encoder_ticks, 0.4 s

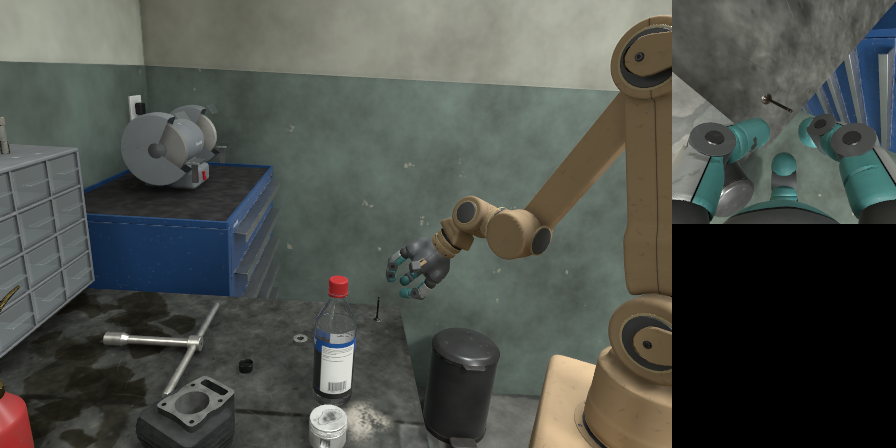R joints 29 15 151 23 59 -1, 478 -166 120, 61 5 -79, 66 -58 48, 28, tips 0 -24 120, 21 12 120, -21 12 120. Torso joints 88. Camera 179 714 550, 45 -84 -32, -87 -49 5
2382,2223,3763,2314,2723,2032,28,0,-24,120,21,12,120,-21,12,120,88

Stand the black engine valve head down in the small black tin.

2357,2328,3811,2299,2712,2061,28,0,-24,119,22,12,119,-22,12,119,88
